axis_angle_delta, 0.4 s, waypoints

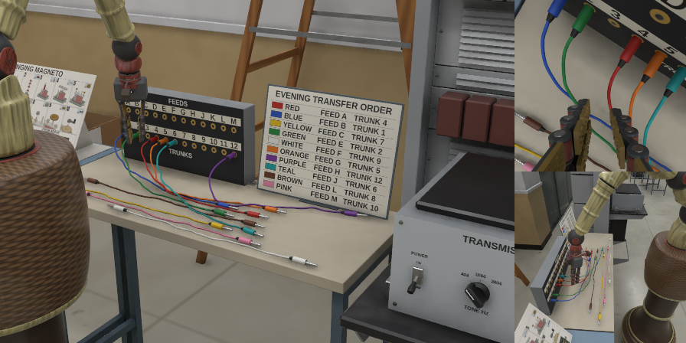R 623 274 139, 10 9 -99, 69 -73 0, 23. Base. Camera -649 -1320 803, 70 61 -36, 65 -76 -1

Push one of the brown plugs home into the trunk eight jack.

position: -5.9 4.0 0.0; rotation: 0.01 0.01 1.00 30.0
base: 0.0 0.0 0.0
